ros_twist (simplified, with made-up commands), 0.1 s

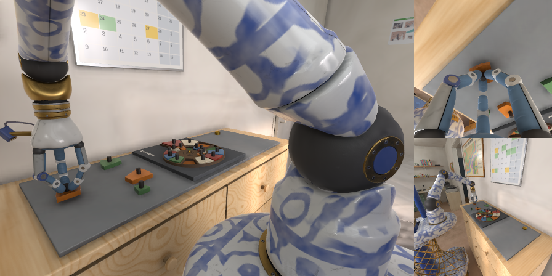R 525 169 43, 1 0 -100, 34 -94 0, 7, tips 0 -11 146, 10 6 147, -10 6 147. Base. Camera 25 283 266, 63 -73 -27, -76 -65 2

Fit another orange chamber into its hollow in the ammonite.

twist: {linear: {x: -0.017, y: -0.062, z: 0.103}, angular: {x: 0.00, y: 0.00, z: 0.26}}
gripper: {position: 0.000}
thumb: {thumb_x: 0.000, thumb_y: 0.000, thumb_z: 0.000}
index: {index_x: 0.000, index_y: 0.000, index_z: 0.000}
middle: {middle_x: 0.000, middle_y: 0.000, middle_z: 0.000}
cmd_vel: {linear: {x: 0.000, y: 0.000}, angular: {z: 0.00}}
